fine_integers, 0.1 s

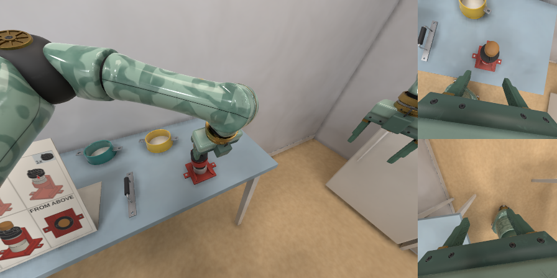R 488 -435 222, 0 1 -100, -83 -56 -1, 82. L 467 24 198, 36 21 -91, 50 -87 0, 70. Base. Head 4 41. Camera 171 5 509, 75 5 -66, 6 -100 0
48780,-43488,22180,-27678,14719,-4,8245,46734,2351,19810,-28660,-7606,-6282,7044,0,0,0,642,7235

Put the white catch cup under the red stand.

48789,-43461,22195,-27679,14719,-7,8245,46825,2384,20295,-28641,-7614,-6284,7044,1,-24,-2,636,7234
